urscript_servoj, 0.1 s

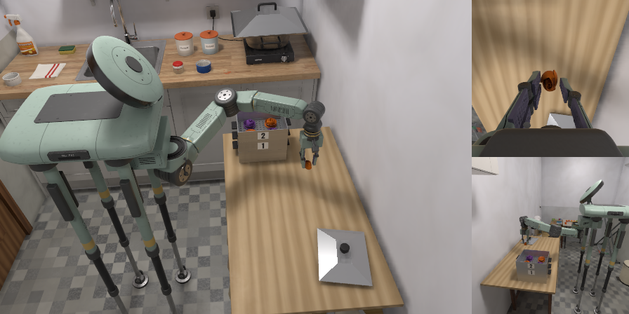R joints -57 107 87 87 73 93 58, 768 108 283, 1 -1 -100, 100 1 1, 35. Torso joints 600. Base. Camera 460 -1001 1311, 0 75 -66, 100 -4 -4
servoj([-0.9912, 1.8610, 1.5118, 1.5254, 1.2795, 1.6311, 1.0073])
rq_move(181)
set_torso([0.600])
set_base([0.000, 0.000, 0.0000])

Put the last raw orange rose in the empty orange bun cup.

servoj([-1.1306, 1.8853, 1.4586, 1.6022, 1.2427, 1.6666, 1.0549])
rq_move(185)
set_base([0.000, 0.000, -0.0003])
